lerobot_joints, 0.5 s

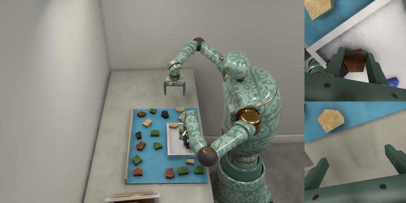R joints 122 56 -108 118 -111 102 -57, 446 -252 106, -1 0 -100, 100 -9 0, 110. L joints 100 47 -93 131 121 -107 -18, 382 168 46, -1 1 -100, 69 -72 -1, 42. Torso joints 256. Base. Camera 518 1443 1379, 4 -78 -62, -100 -2 -4
{"right_j1.pos": 122.4, "right_j2.pos": 55.9, "right_j3.pos": -108.0, "right_j4.pos": 118.0, "right_j5.pos": -111.4, "right_j6.pos": 102.2, "right_j7.pos": -57.1, "right_grip.pos": 100, "left_j1.pos": 99.7, "left_j2.pos": 47.0, "left_j3.pos": -92.5, "left_j4.pos": 130.8, "left_j5.pos": 121.2, "left_j6.pos": -107.0, "left_j7.pos": -18.0, "left_grip.pos": 38, "t1.pos": 256.1, "forward.pos": 0.0, "left.pos": 0.0, "turn_left.pos": 0.0}

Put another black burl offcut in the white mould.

{"right_j1.pos": 122.4, "right_j2.pos": 55.9, "right_j3.pos": -108.0, "right_j4.pos": 118.0, "right_j5.pos": -111.4, "right_j6.pos": 102.2, "right_j7.pos": -57.2, "right_grip.pos": 50, "left_j1.pos": 99.7, "left_j2.pos": 47.0, "left_j3.pos": -92.5, "left_j4.pos": 130.9, "left_j5.pos": 121.1, "left_j6.pos": -107.0, "left_j7.pos": -17.9, "left_grip.pos": 51, "t1.pos": 256.1, "forward.pos": 0.1, "left.pos": 0.0, "turn_left.pos": 0.0}
